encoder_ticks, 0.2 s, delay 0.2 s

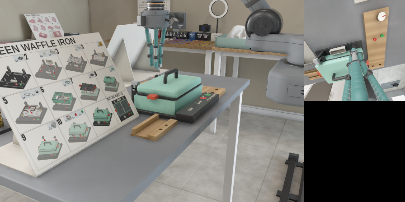R joints 15 -18 29 93 -19 69 -46, 597 -20 133, -1 0 -100, 50 -86 0, 21. Torso joints 711. Base. Camera 43 1014 355, 46 -83 -31, -88 -48 0
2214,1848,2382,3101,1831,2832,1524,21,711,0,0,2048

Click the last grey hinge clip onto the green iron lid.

2218,1846,2384,3118,1842,2803,1530,10,711,0,0,2048
